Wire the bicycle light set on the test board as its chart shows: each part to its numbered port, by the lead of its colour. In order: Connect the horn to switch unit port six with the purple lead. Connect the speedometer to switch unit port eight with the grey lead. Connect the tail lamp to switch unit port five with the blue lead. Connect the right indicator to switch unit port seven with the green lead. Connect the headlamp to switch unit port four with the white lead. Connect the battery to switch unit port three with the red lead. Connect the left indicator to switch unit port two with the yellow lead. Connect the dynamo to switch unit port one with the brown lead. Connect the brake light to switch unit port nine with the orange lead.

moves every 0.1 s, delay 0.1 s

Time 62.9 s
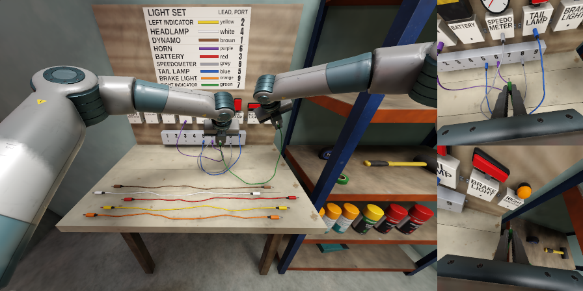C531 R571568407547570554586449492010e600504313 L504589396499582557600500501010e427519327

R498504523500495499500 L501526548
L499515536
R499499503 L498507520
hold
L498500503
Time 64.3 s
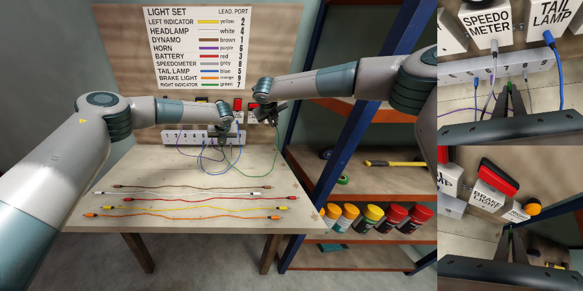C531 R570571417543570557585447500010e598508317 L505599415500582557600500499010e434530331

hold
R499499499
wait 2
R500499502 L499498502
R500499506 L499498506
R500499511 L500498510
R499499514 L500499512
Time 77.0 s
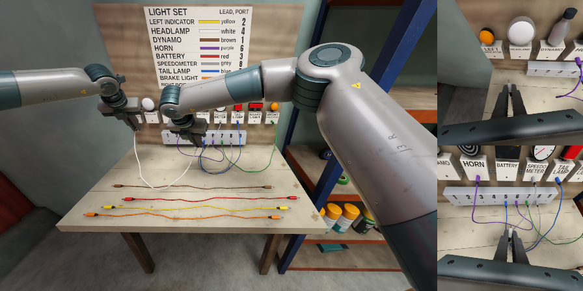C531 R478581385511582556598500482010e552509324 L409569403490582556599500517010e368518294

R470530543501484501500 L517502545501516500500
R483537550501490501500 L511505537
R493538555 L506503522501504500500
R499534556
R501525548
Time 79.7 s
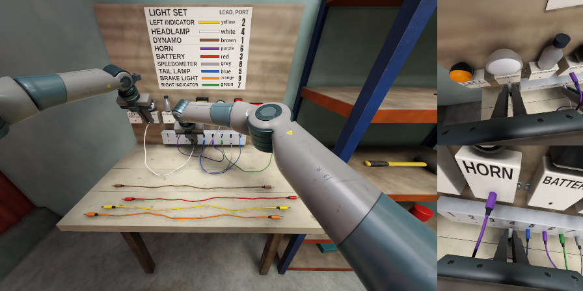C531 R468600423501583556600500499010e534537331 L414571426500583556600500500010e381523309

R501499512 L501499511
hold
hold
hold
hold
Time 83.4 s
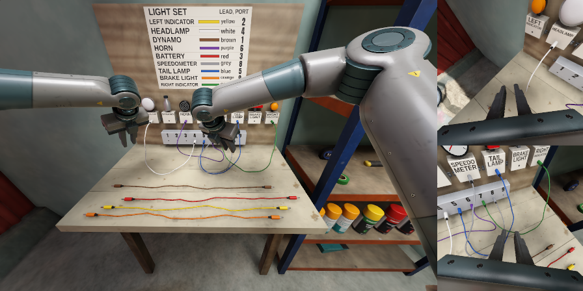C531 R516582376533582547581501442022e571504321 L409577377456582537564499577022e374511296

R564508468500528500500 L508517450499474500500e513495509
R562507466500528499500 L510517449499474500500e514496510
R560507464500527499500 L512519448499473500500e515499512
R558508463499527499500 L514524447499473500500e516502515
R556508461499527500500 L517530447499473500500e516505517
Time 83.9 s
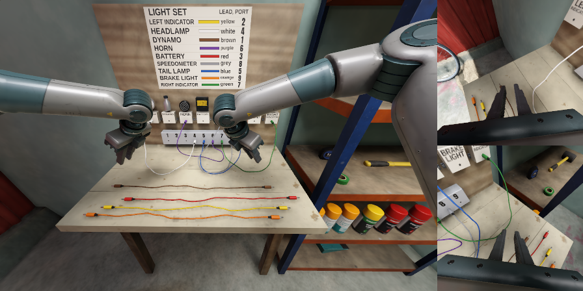C531 R541586364548582532555501417022e584502318 L412584357446582520533499594022e378509299

R553510460499527500500 L519534448500475500500
R550515459499527500500 L519536451500477500500
R547520459500527500500 L516532461500481500500
R545525459500526500500 L511525474
R538527463500523499500 L506516486499493500500
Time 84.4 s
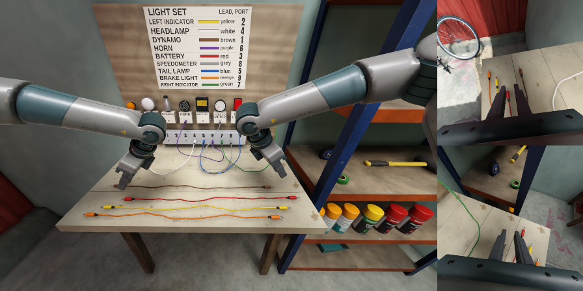C531 R561591349555582513522501402022e596503315 L419597339442582502503499600022e384512305

R529526470499518499500 L503508493
R518520480499512500500
R510513488499507500500e504507502 L500501499
R504507494
hold
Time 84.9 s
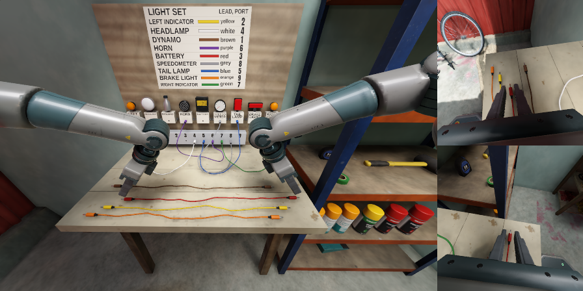C531 R570600339557582501502500400022e604508314 L420600337442582499499500600022e385514307

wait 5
R499499499
L499499499
hold
hold
hold
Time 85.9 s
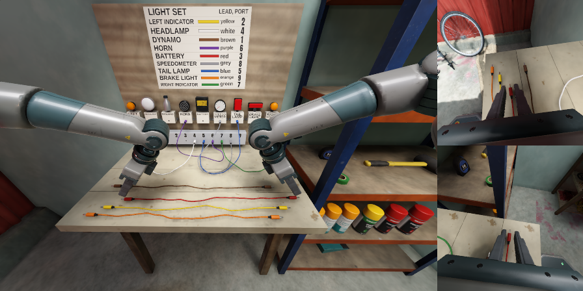C531 R570600339557582500501500400022e604507314 L419600337442582499499500600022e385514307

hold
R500505499 L501505499
R499511499 L502511499
R499519500500501500500 L502519498500499500500
R498523500 L502523498
R499522500 L501522498e504512509
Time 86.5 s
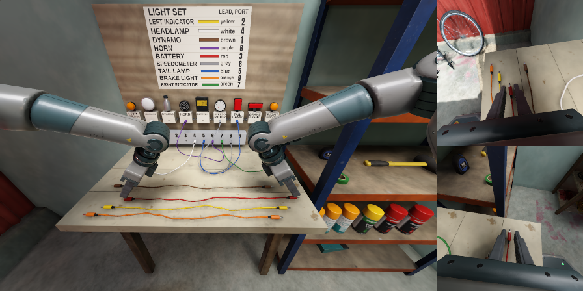C531 R570603339557582500501500400022e603509316 L420603337442582499499500600022e385516309

R499518499 L501518499e503509507
L501511499
R500505498
hold
R501500499501500500478 L500500499500500500478
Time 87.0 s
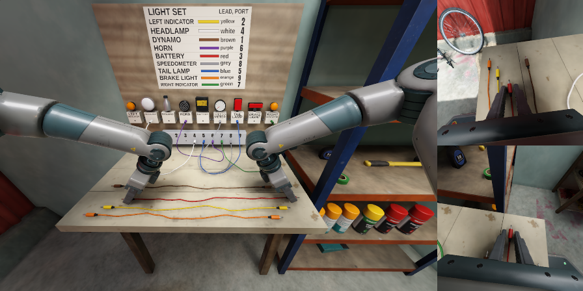C531 R569610339557582500500500400022e602513318 L420610337442582498498500600022e386519311

hold
hold
R500499499500500500500
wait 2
R499494499 L501493499
R497486500 L503485500
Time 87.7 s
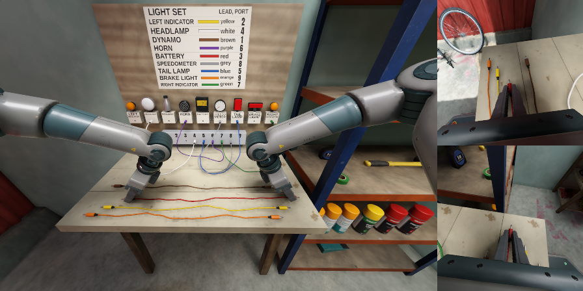C531 R569610339557582500500500400011e602513318 L420610337442582498498500600010e386519311

R494470502500499500500 L505470501501501499500
R489455506500497500500e494475489 L507456504501503499500
R482446517501491501500e489472489 L506449514501508499500
R474445529501485501500e484473491 L503450524501514499500
R469456541502480501500e480483498 L500463534502520499500
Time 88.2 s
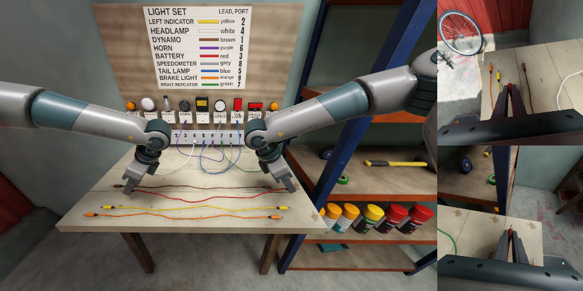C531 R566599341557582502504500400011e601507315 L422599338443582501501500600010e386513308

R467469547502477501500e479491503 L498477539502524499500
R465479550502475501500e479497506 L498487541503525498500
R462484550502474502500 L499492540503526498500
R460485549503473502500 L502494539503526498500
R458486548503473502500 L504494538503526498500e487506493
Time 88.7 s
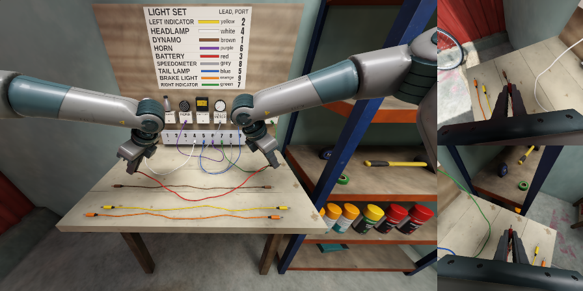C531 R553586359552583520533502406011e593502315 L421589353448584519531497595010e383510303

R456486546503473502500 L507494537503526498500e488506494
R453486545503473502500 L509493535503526498500e487506493
R451485543503473502500 L511493533503527498500e487508494
R449485541503473502500 L512493531503527498500e487509494
R448485539503474503500 L514493529503526498500
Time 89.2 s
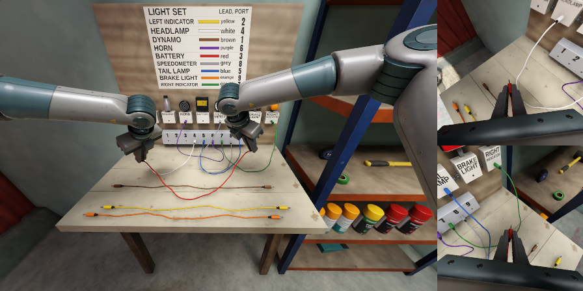C531 R536581378539583539564505423011e585503319 L424587368461584538562493578010e378513301

R446485537502474503500 L516492527503526497500
R445485535502474503500 L519492525503526497500
R443485532502473502500 L520491523503526497500
R442484529503473502500 L521491519503526498500
R441483527503473503500e477508508 L521491517503526498500
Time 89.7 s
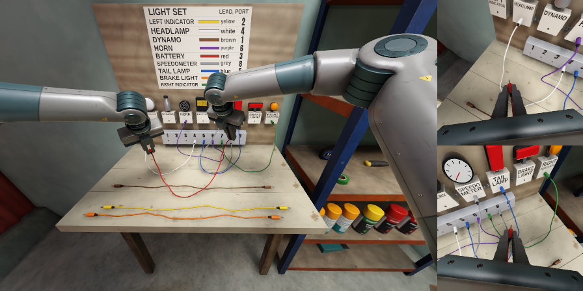C531 R514575392521584551586509451011e577506322 L430585379480584551585488551010e373516298

R440484525503473503500 L522491514503526498500
R440485526503474503500 L523491512503526497500
R443490536503475503500 L523494515503526497500
R449496545502478503500 L522499521503524497500e497512503
R464502546502483502500 L518510533502519498500
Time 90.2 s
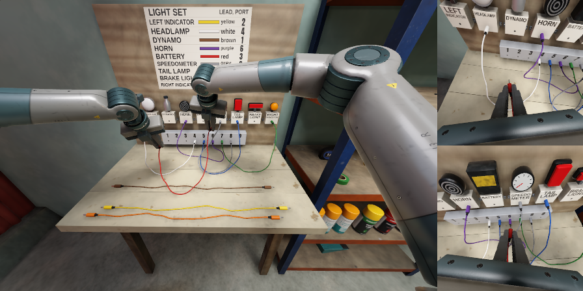C531 R491569404499582557598512484011e567510325 L438582385502582557597484518010e369521296

R479505540 L513520544501513499500
R491504526502495501500 L508527552
L506530553
L509527546
R501499501 L515522537
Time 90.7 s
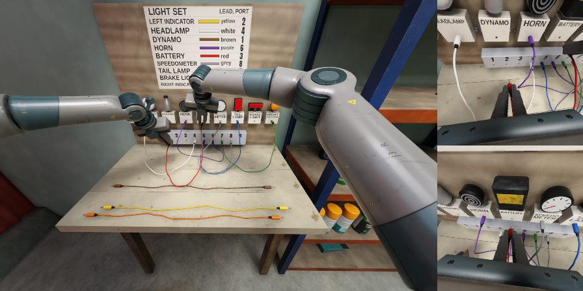C531 R481571417489582557599514499011e558518329 L443590402514582556598483500010e374527304

L526517527e530509526
R501499499 L534514519501500500500e532506525
L533511513
L526510507
L515506503
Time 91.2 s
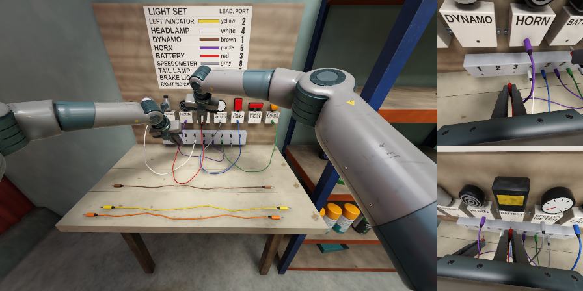C531 R481571418489581557599514499011e557518329 L452597414514581557598483500010e384530314

hold
L503500500
hold
hold
hold
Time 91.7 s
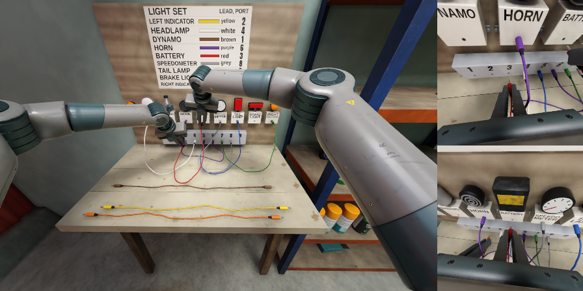C531 R481570418489581557599514499011e557518329 L456599415515581557598482500010e387531316

hold
hold
hold
R502499498
hold
hold
R502498499
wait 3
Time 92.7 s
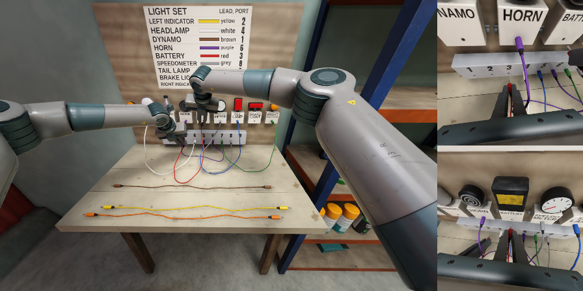C531 R481570418489581557599514499011e558518329 L456599415515581557598482500010e387531316

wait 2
R501499502 L501499502
R501499506 L501499506
R501499510 L501499511
R501499513 L501499514
R501499514 L501499515
R501499513 L501498514501500500500
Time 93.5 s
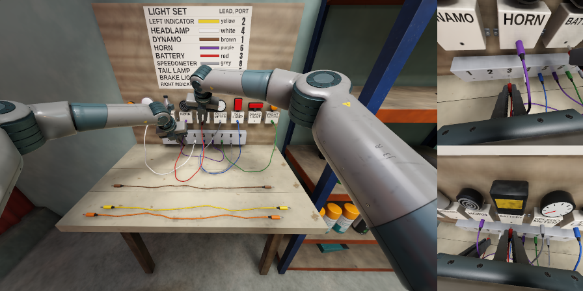C531 R481570421489581557599514499011e555520329 L456599418515581557598483500010e389532317

R501499509 L501498510
hold
hold
hold
hold
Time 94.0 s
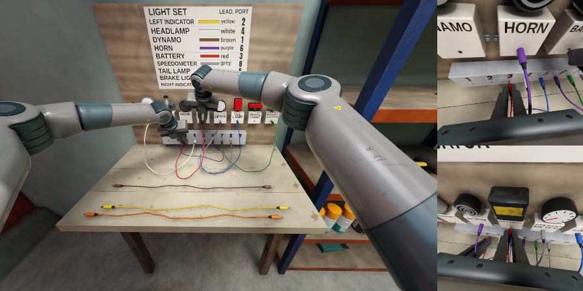C531 R481570424489582557599514499011e552522330 L456599422515581557598482499010e391533319

hold
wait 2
R502499504 L501499504
R502499507 L501499507
R502499510 L501499510
R502499512 L500499511
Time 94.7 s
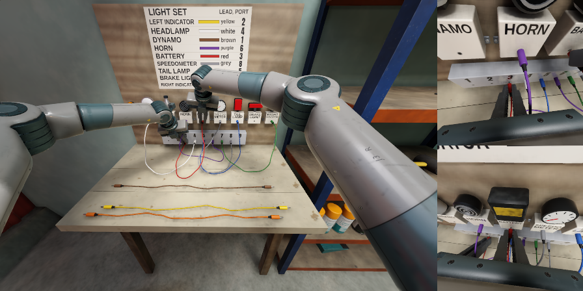C531 R481570425489582556599514499011e552522330 L456599423515581557598482499010e392533320

L500499510
hold
hold
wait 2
R502499503 L500499502
R502499501 L500499500
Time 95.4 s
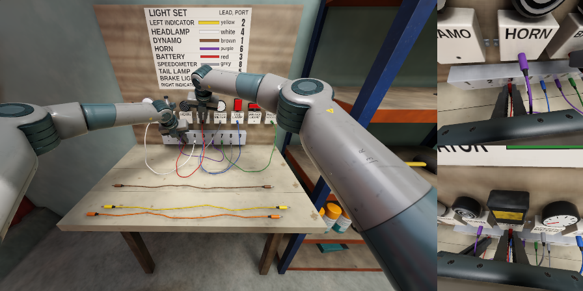C530 R481570427489582556599514499011e549523331 L456599425515581556598482499010e393534321

R502499499 L500499498
R502499497 L500499497
hold
hold
hold
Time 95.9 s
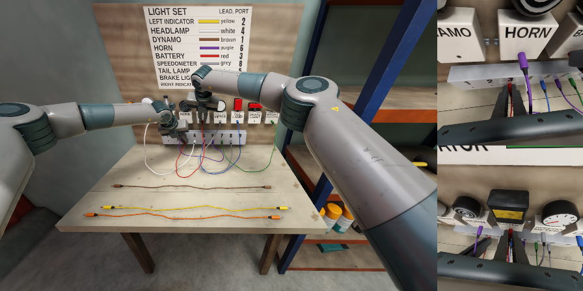C531 R481570426489581557599514500011e552522330 L456599423515581557598482499010e392533319

hold
R502499498500500500512 L501499498500500500512
hold
hold
L501498498
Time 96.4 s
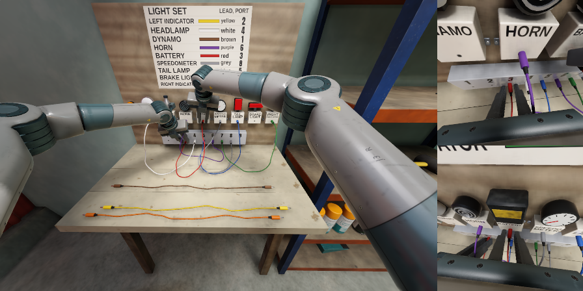C531 R481570425489581557599514500023e553522330 L456599423515580557598482499022e391533319

R501498497 L501498498
R501495493 L501495493
R502490485500501500500 L500490485
R506482468500503500500 L500480470e488483488
R512476451500506500500 L501470455500500501500e481476481
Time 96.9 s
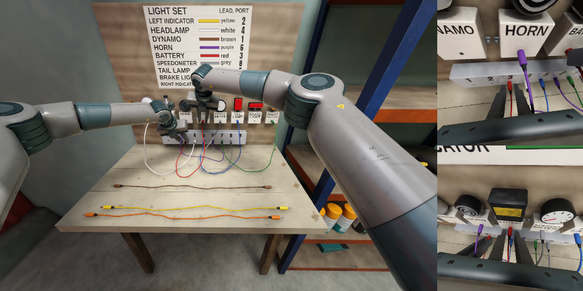C531 R481569423489581557599514499023e554521329 L456598420515580557598482499022e390533318

R526479442499512499500 L501463443e476472475
R540487442498518499500 L500460437499499500500
R550501450498522498500 L493461435499495501500
R555511459497525498500 L486465437498491501500
R557516463497526498500e522486490 L477475445498485502500
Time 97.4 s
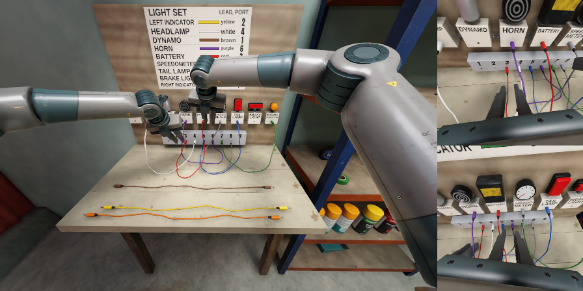C531 R493564403501581558597513480023e566508324 L455584399513580558598483502022e381523308

R557518463497527498500 L469486455497480502500
R556518461497527498500 L464497466497476502500e493486485
R556519460497527498500 L462504473497474502500
R554519458497527498500 L461507476497474503500
R553519455497527498500 L462508475497474503500
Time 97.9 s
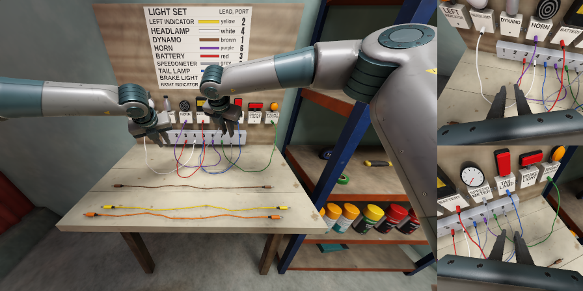C531 R514571389522583551584510447023e576503320 L442580383495582557594485530022e375515299

R551518452498527497500 L462508473497474503500
R549517450498527497500 L463508471497473503500
R547517448498527497500e514495494 L465508468498473503500
R545517446497527498500e514495494 L467507466498474503500
R543517444497527498500 L468506464498474503500
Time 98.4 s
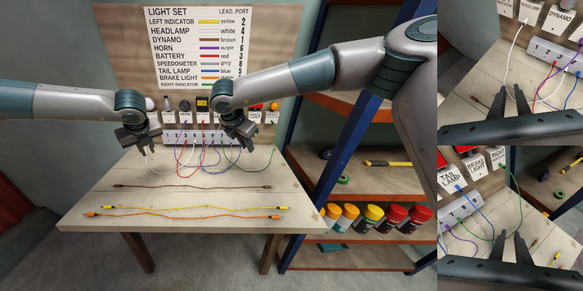C531 R533578370541583538561507421023e583501317 L427584373473584548578489562022e374514297

R541517442497527498500 L469506462497474503500e500494497
R538519441497527498500 L471507459497474503500e501495497
R536522440497527498500 L474506457497474503500e501495498
R533528439497527498500 L476506455497473503500e500497498
R530532439498527498500 L478505454498473503500e500498499
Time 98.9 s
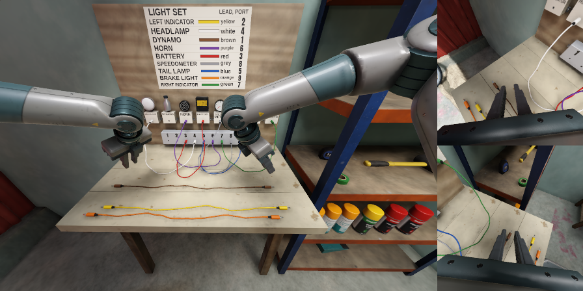C531 R548586348553583519529503404023e589499315 L415587357456584533552494585022e373512295

R525534444498524498500 L480509453498473503500
R519533452498520498500 L483513452497474503500
R513526467498514499500 L485518450497474502500e500505503
R507518481 L488522451497475502500e500507505
L491524456498478502500e500508506
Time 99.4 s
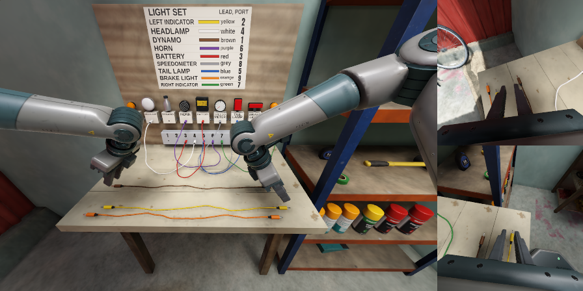C531 R557599330557582502502501400023e592503317 L408592339445583513519498598022e372512295

L495523465498483502500
R501501498 L497518478499489501500
L499511488
L500505495
hold
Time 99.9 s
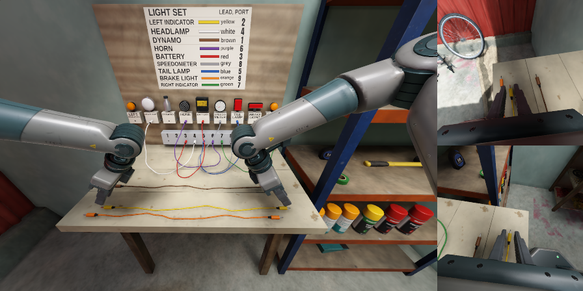C531 R557601329557582500500500400023e593505317 L406600328443582501500500600022e372515296

L501500499
hold
hold
L501499499
hold
R500500500 L502499499
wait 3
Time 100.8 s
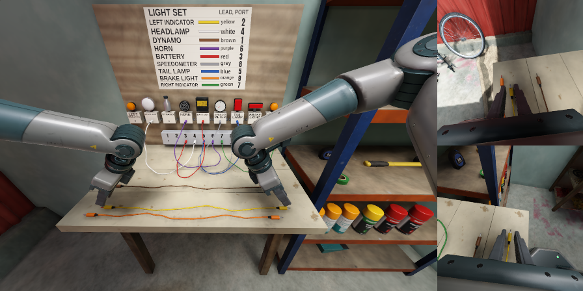C531 R557601329557582500500500400023e592505318 L406601328443582500500500600022e372515297

hold
R500505499 L502504499
R499511498 L503511499
R498519498 L504519500
R497523499e491513510 L504523500
R498522499 L503522500
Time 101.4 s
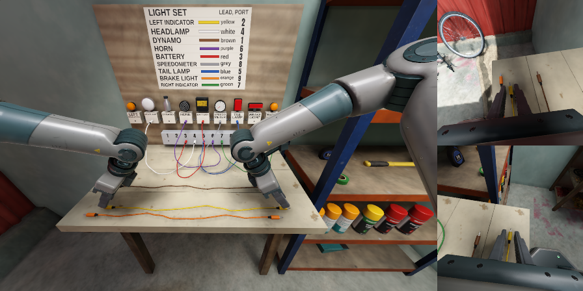C531 R557605329557582500500500400023e592507319 L407605328443582500500500600022e372517298

R499518499 L502517499
L501510499
L501505499
hold
R501500499500500500477 L501500499500500500478
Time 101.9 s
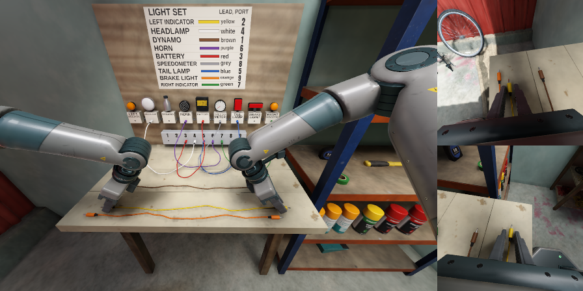C531 R556610329557582500500500400023e589510321 L407610328443582500500500600022e373520301

R501500499
hold
hold
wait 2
R499494499 L501493499
R498486500 L502485499
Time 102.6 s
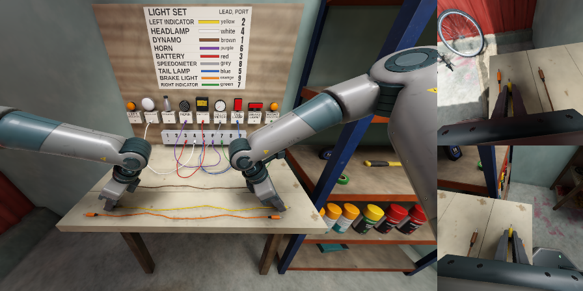C531 R556610329558582500500500400011e589510322 L408610328443582500500500600010e373521301

R493470502 L504469501500501500500e504482493
R488458506501498501500 L505455506500503500500e504474489
R478453518503492503500 L499445518500508500500e500473483
R469456530504486504500 L492444531500514500500e494479480
R462470542506481505500 L483454543500520500500e489489480
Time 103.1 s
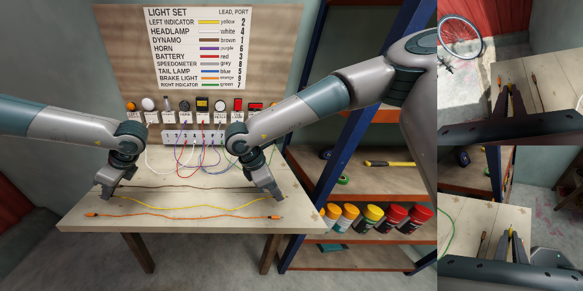C531 R551598332556583504504502400011e589504318 L408596332443582503505500600010e373514298

R457484548507478506500 L478467550500524501500e486498483
R454495551507476507500 L476477554500526501500e485504486
R452499550507475507500 L477481555501526501500e485507488
R449500549508475507500 L480483554501527501500e485508489
R446500547508475507500 L482484553502527501500e486509490
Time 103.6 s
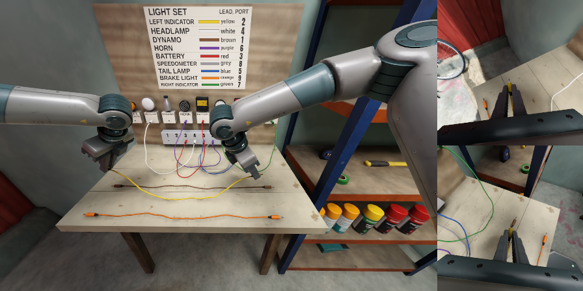C531 R534592351545586525533510406011e582502319 L400585352447583520536501593010e368512290

R443499545508475508500 L484484551502527501500e488509491
R441497542508475508500 L486485550501527501500e489509492
R439496540508475508500 L488485549501527500500e490509493
R438494537508475508500 L490485547501527500500
R436493534508475508500 L492485546501526500500
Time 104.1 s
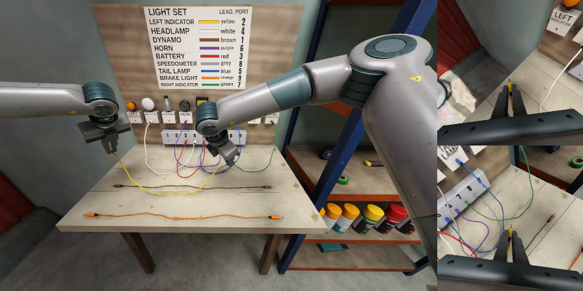C531 R511592368524586545560523424011e575506322 L394579372458582537567501574010e363515286

R434492531508475508500e481512508 L494485544501526500500
R433491528508475508500 L496485542501526500500
R432490525508475508500 L497484539501527500500
R431489522508475508500 L498484537502527500500
R430487519508475508500 L499484535502527500500
